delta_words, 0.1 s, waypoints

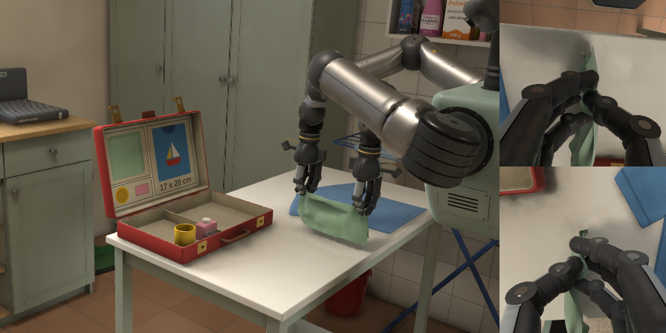R 192 542 1629, -1 100 1, 61 0 79, 0, tips 0 -9 144, 23 -3 144, 0 9 148, -23 -6 144. L 342 542 1506, -1 100 0, -61 -1 -79, 0, tips 0 9 144, 23 6 144, 0 -8 148, -23 5 144. Base. Camera 662, 2 28 96, 100 -6 0

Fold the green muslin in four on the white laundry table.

R up 1 tipaway 0t500511495i500500500m500488495r500499500 L right 0 tipaway 0t500489495i500500500m500511495r500501500 B500500500
